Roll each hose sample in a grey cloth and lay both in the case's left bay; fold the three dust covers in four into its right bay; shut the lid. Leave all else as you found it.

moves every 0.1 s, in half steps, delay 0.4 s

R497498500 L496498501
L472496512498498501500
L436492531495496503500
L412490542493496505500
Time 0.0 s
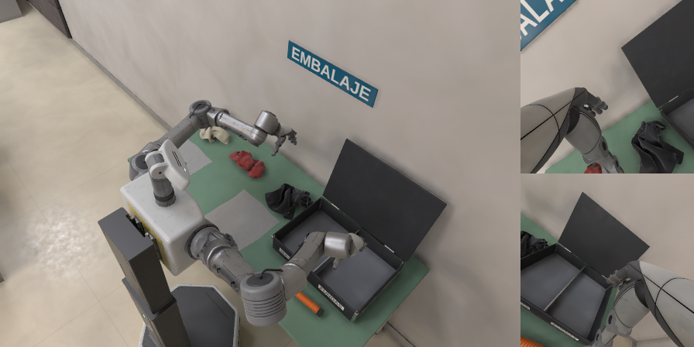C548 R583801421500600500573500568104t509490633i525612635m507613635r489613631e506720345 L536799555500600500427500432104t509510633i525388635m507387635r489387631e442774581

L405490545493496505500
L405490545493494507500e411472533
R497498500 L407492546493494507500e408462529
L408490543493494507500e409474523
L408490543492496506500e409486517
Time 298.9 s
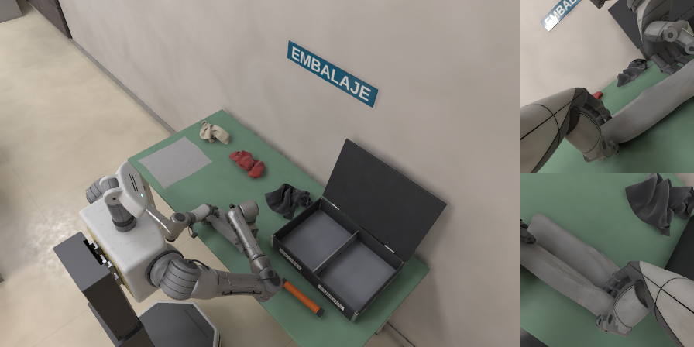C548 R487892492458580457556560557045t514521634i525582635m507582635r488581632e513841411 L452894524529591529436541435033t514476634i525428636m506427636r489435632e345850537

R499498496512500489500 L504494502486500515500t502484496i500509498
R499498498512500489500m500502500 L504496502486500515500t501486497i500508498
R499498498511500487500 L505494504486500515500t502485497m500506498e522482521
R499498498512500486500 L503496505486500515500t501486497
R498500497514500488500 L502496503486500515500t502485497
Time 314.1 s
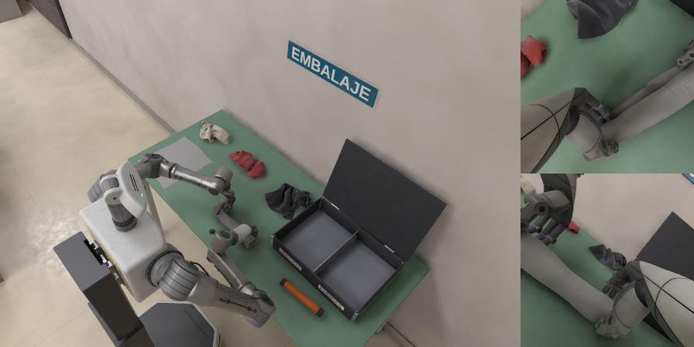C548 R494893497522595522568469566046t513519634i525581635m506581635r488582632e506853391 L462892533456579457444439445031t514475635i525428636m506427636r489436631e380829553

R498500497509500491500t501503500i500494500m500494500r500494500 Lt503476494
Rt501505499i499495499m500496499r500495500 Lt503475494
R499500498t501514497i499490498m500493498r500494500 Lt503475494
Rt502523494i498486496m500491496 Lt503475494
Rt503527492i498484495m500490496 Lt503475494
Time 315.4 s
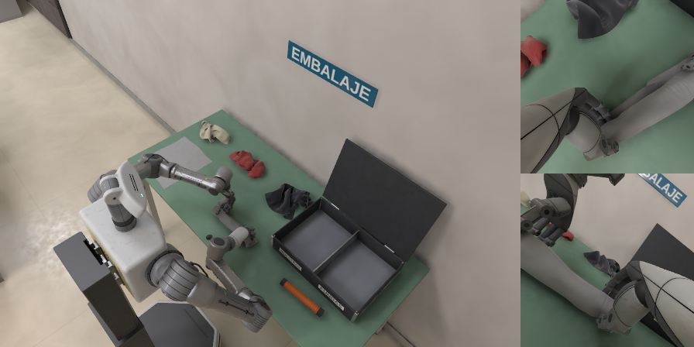C548 R493893497530590530565457563034t514525634i525574636m507575636r488565632e503855388 L462892533456579457443439445031t514475635i525428636m506427637r489436631e380829553

R500498500497500502500t503526493 L497496495500500497500t499507499i500491499m500491499r500488500
R501498502491500509500t503526493e512490514 L497496495i500494500m500495500r500493500
R502496503486500512500t503526493 L497496495503500498500t500501500i500501500m500501500r500497500
R503496505486500515500t503526493 L498496497505500497500t500502500i500499500m500499500r500497500
R503496505486500515500t503526493 L497498500507500493500t499504500i500496500m500496500r500495500
R504496502486500515500t503526493 L497498500510500490500m500496500
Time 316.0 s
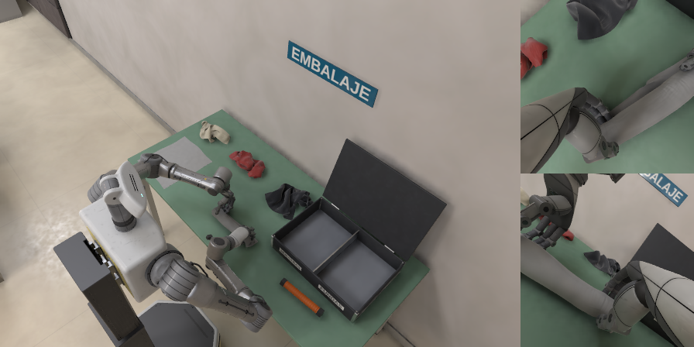C548 R493893497529592528566460564034t514524635i525574636m507574636r488565632e505854390 L461892533457580458442440444046t514480634i525418635m506417635r489420632e379829554

R504496502486500515500t503526493 L498498497511500487500
R505496504486500515500t503526493 L498498497512500486500
R503496505486500515500t503526493 L499498498512500486500
R505496504486500515500t503526493e516482523 L499498498512500486500
R504496502486500515500t503526493 L499500498512500486500e486502500
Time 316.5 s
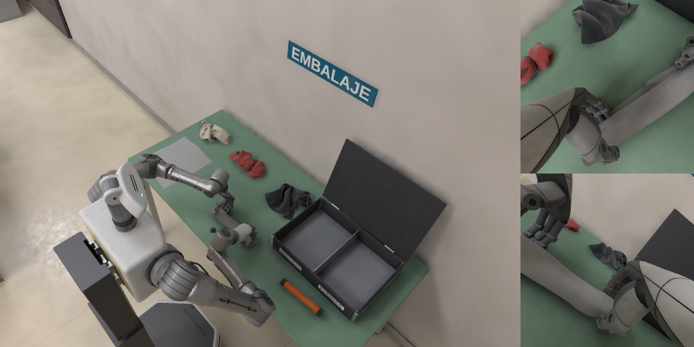C548 R494893498516598515570478568034t514524635i525574636m507574636r488565632e507852393 L461891533463585464439448441055t513484634i525414635m506414635r489413632e375830554

R505496504486500515500t503526493 L499500498514500488500
R503496505486500515500t503526493 L499498498512500489500
R505496504486500515500t503526493 L498500497511500487500
R504496502485500513500t503526493 L498500497512500486500
R505496504485500513500t503526493 L498500497512500486500
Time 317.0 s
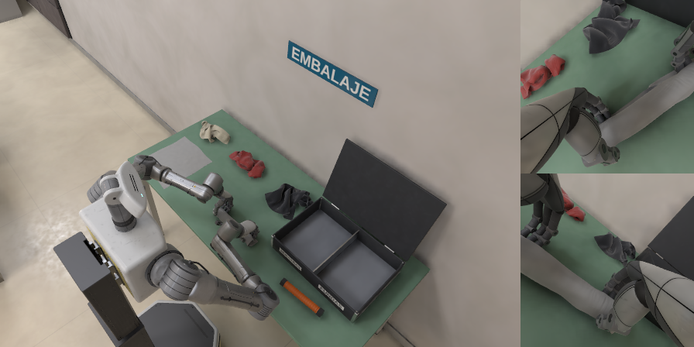C548 R495893499501600502572498569034t514524635i525574636m507574636r488565632e511848398 L462892534474593475433464435055t513485634i525413635m506414635r489413632e370832553

R505496504486500515500t503526493 L499500498512500486500
R505496504486500515500t503526493 L499500498512500486500
R504496502486500515500t503526493 L499500498514500488500
R504496502488500514500t503526493 L498502497514500488500
R505498504488500514500t503526493 L499500496512500486500
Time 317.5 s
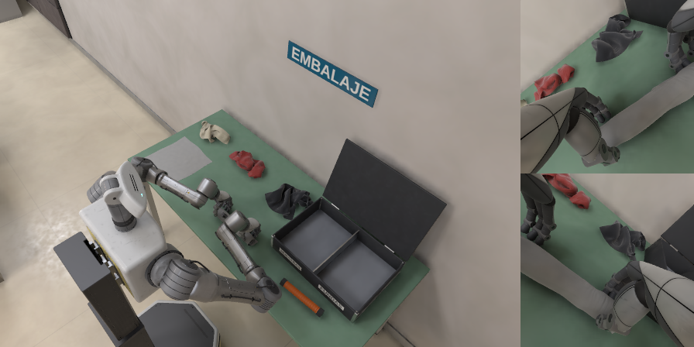C548 R496893499488598487571518568034t514524635i525574636m507574636r488565632e512844404 L462892534486598486429480432055t513485634i525413635m506414635r489413632e365835551

R505498504486500515500t503526493 L499500498512500486500
R504498502486500515500t503526493 L499502498512500486500
R505496504486500515500t503526493 L498502497511500487500
R503498505486500515500t503526493 L500500497511500487500
R505500504488500514500t503526493e504482527 L499502498512500486500
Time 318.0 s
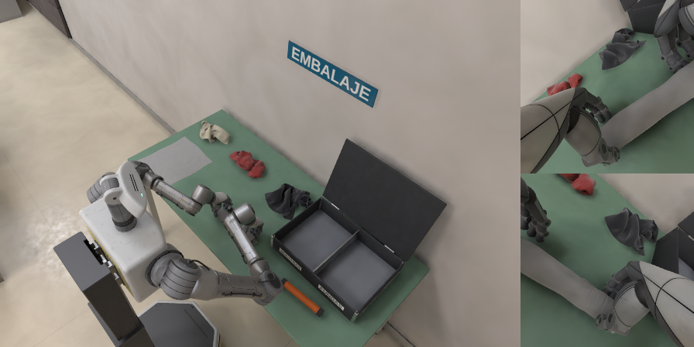C548 R496892500474593475567536565034t514524635i525574636m507574636r488565632e513841410 L463892534498600498428497431055t513485634i525413635m506414635r489413632e361839548

R505498504488500514500t503526493 L499502498512500486500
R504498502486500515500t503526493 L498502497514500488500e489510491
R503500500489500513500t503526493 L498502497510500490500
Rt503526493 L500500497505500494500
Rt503526493
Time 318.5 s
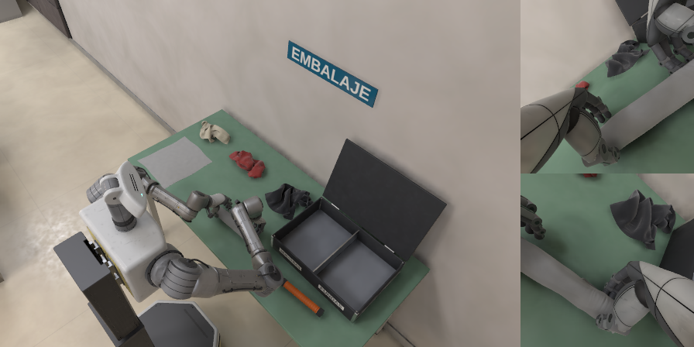C548 R497892501462584462561554558034t514524635i525574636m507574636r488565632e514837417 L463893535510599509429514431055t513485634i525413635m506414635r489413632e356843545

Rt503526493
Rt503526493 L499498498
Rt503526493
Rt503526493
Rt503526493 L499498498502500499500t501496500i500503500m500502500r500503500
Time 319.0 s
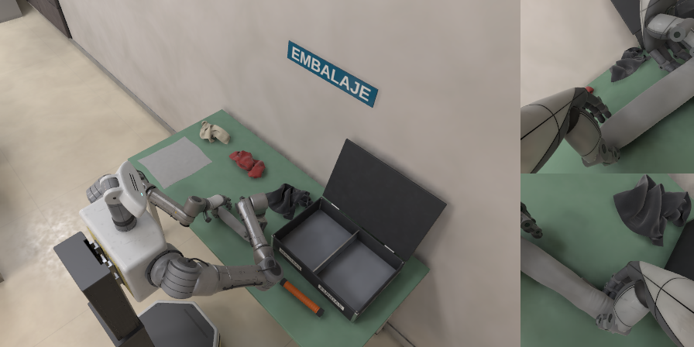C548 R498892501456579457557561555034t514524635i524574636m507574636r488565632e514836419 L463893535516597515430523432055t513485634i525413635m506414635r489413632e355845543

Rt503526493 L498498497504500495500t501494500i500505500m500505500r500505500
R499496498t503526493 L498500497509500491500r500505500
Rt503526493 L498500497510500490500t501496500i500505500m500505500r500504500
Rt503526493 L498498497510500490500t500496500i500502500m500501500r500505500
Rt503526493 L498500497510500490500t500501500i500500501r500501500
Rt503526493 L498500497510500490500t500499500i500502500m500503500r500503500
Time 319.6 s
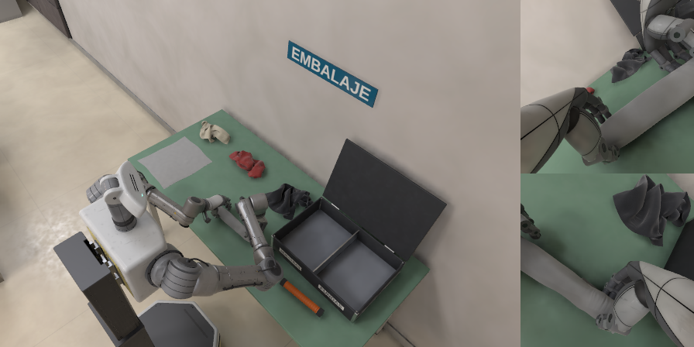C548 R498892501456579457557561555034t514524635i524574636m507574636r488565632e514836419 L463894535520596519431527433047t513481634i525417635m506418635r489417632e354846542

Rt503526493 L498500497509500489500t501496500i500506500m500507500r500505500
Rt503526493 L498500497509500491500t501491500i500510499m500510500r500509500
Rt503526493 Lt502489500i500511500m500511500r500506500
Rt503526493 Lt502489500i500505500m500505500r500506500
Rt503526493 Lt500500499i500505500r500505500
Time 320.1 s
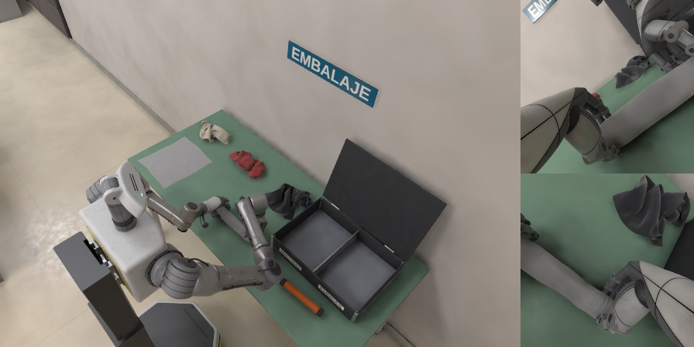C548 R498892502456579457557561555034t514524635i524574636m507574636r488565632e514836419 L463894535529592527434539436041t514479634i525421636m506422635r489422632e351849539

R499498498501498502500t503526493 Lt501492498i499505498m500505498r500506500
Rt503526493 Lt502483496i499510497m500508497r500507499
Rt503526493 Lt503474494i498513496m500509497
Rt503526493 Lt503472493i498514496m500509497
Rt503526493 Lt503472493
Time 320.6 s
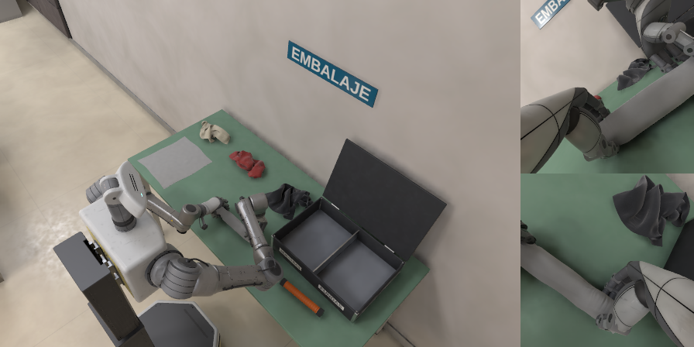C548 R498892502456579457557561555034t514524635i524574636m507574636r488565632e514836419 L463893535530591529435542437034t514479634i525428636m506428636r489431632e350849538

Rt503526493 Lt503473493
R500498497500500500500t502525493i499486496m499491497r500501500 Lt503473493
Rt501515497i500494498m499497499r500507500 Lt503473493
R499498496502500499500t500501499i500505499m500505499r500511500 Lt503473493
Rt499494500i500510500m500509500r500516500 Lt503473493
R499496496500500497500t499492500i500510500m500509500 L499498498498500501500t503473493
R498496497r500508499 L502498499492500506500t503473493e510488515
R498496497503500498500t500499500i500499500m500499500r500501499 L504496502488500511500t503473493e517484520
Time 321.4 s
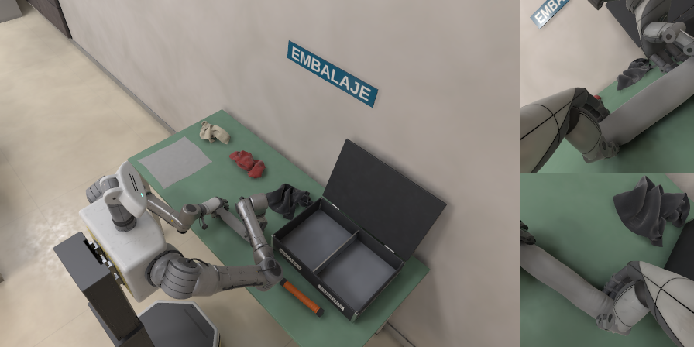C548 R498892502456579458557561555034t514524635i525574636m506575636r488569632e514837419 L463894535530591529434542437033t514478634i525429635m507428636r489433632e350849538

R498496497505500497500t500499500i500501500m500501500r500503500 L505496504488500514500t503473493
R498496497507500493500t499496500i500503500m500504500r500505500 L505494504486500515500t503473493
R499498498509500489500 L504494502486500515500t503473493
R500498497511500487500 L504494502486500515500t503473493
R499498496514500488500 L505494504486500515500t503473493
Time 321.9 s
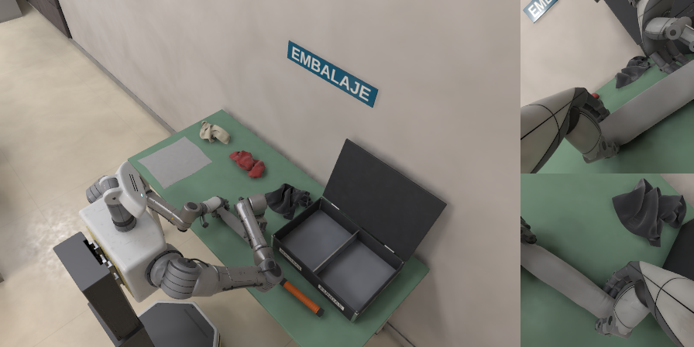C548 R498892501458581459559558556049t513518634i525583636m506583636r488583631e514837418 L463894535525594523432534435033t514478634i524429635m507428636r489434632e353847542

R498498497514500488500 L505494504486500515500t503473493
R499498498511500487500 L506496501486500515500t503473493
R499498498512500486500 L504496502486500515500t503473493e525476519
R499500498514500488500 L505494504486500515500t503473493
R498500497514500488500 L505494504486500515500t503473493
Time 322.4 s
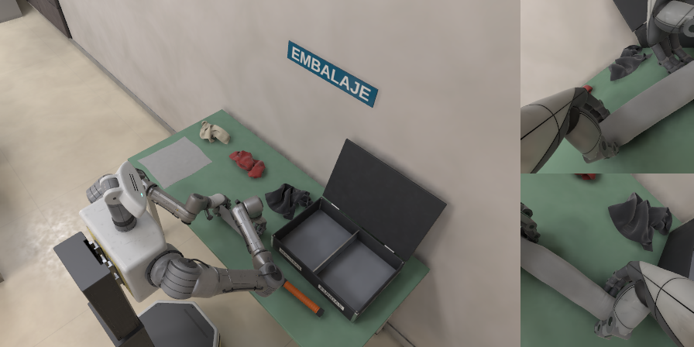C548 R498892501467589468564546561057t513514634i525587636m506588636r488588631e515839413 L464893536511599510429515431033t514478634i524429635m507428636r489435632e358842546

R498500497512500486500 L504496502486500515500t503473493
R500500497512500486500 L504496502486502515500t503473493
R499500498511500487500 L505496504486500515500t503473493
R498502497512500489500 L505496504486500515500t503473493
R498500497514500488500 L505496504486500515500t503473493
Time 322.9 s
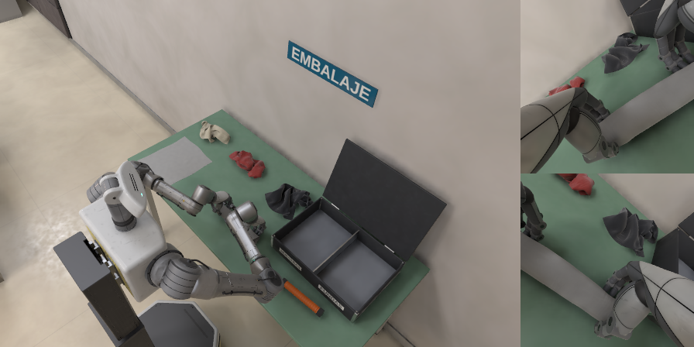C548 R498892502479595479569530566057t513514634i525587636m506588636r488588631e514841408 L465893537497600496428495431033t514477634i524429635m507428636r489435631e364837550

R498500497512500486500 L505496504489500515500t503473493
R498502497512500486500 L505496504489500515500t503473493
R499500498512500486500e499506488 L505498504486500515500t503473493
R499500498512500486500 L504498502486502515500t503473493
R499500498514500488500 L502498503486500515500t503473493
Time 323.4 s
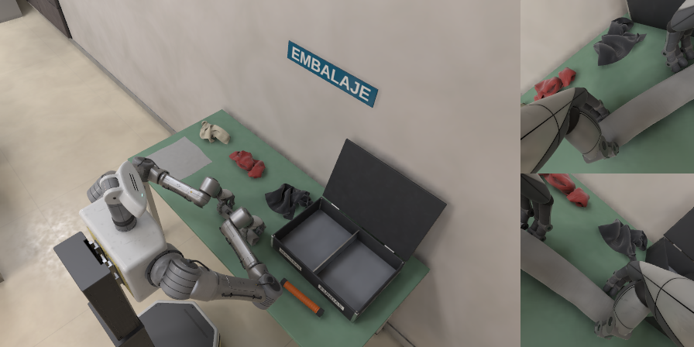C548 R499892502490599490572514569057t513514634i525587636m506588636r488588631e512844404 L466892537483597482430475433033t514478634i524429635m507428636r489435631e371833552

R498502497514500488500 L505496504486500515500t503473493
R498502497512500486500 L505498504486500515500t503473493e532482504
R499502498511500487500 L504498502488500514500t503473493
R499502498512500489500 L502498503488500514500t503473493
R499502498514500488500 L505500504486500515500t503473493
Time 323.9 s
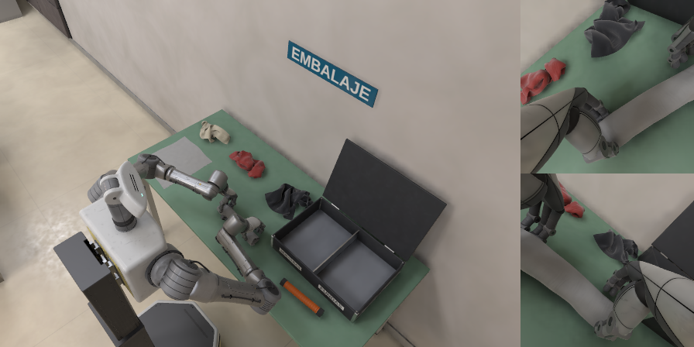C548 R499893503503600502572496569057t513514634i525587636m506588636r488588631e511847400 L467892538469590470435457438033t514478634i524429635m507428636r489435631e378829554

R500500497511500487500 L504500502489502513500t503473493
L500498500495502506500t503473493
R499500498t500501499 L499496498t503473493
Lt503473493
Rt500502499 L499498498t503473493
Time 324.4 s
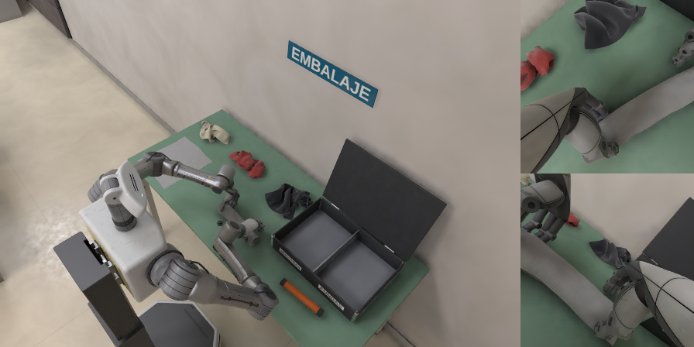C548 R499893503515598514571480568058t512513634i525587636m506588636r488588631e508850396 L468892539457580458442440444033t514477634i524428635m507428636r489435631e386826554

Lt503473493
Lt503473493
Lt503473493
R498498497503500498500t500503501i500497500m500497500r500497500 Lt503473493
R494498495507502495500t501505501i500495500m500495500r500495500 Lt503473493
R489500491509504491500i500495500m500495500 Lt503473493
